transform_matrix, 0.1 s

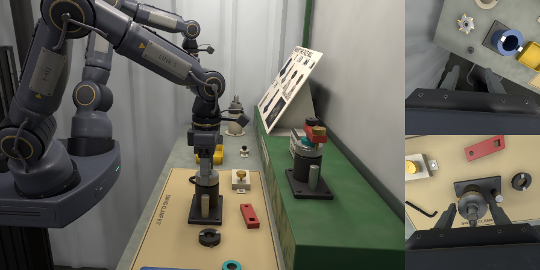R 490 -166 94, 1 0 -100, -5 -100 0, 68. L 382 417 207, 0 0 -100, 38 -92 0, 53. Base. Camera 541 -916 442, -8 95 -31, 100 8 0
right matrix: 0.999 -0.054 0.005 0.490 -0.054 -0.999 -0.001 -0.166 0.005 0.001 -1.000 0.094; gripper: 0.068
left matrix: 0.925 0.380 0.001 0.382 0.380 -0.925 -0.003 0.417 0.000 0.003 -1.000 0.207; gripper: 0.053
base: 0.000 0.000 0.000

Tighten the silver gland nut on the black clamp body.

right matrix: 0.998 -0.058 0.005 0.489 -0.058 -0.998 -0.001 -0.166 0.005 0.001 -1.000 0.094; gripper: 0.028
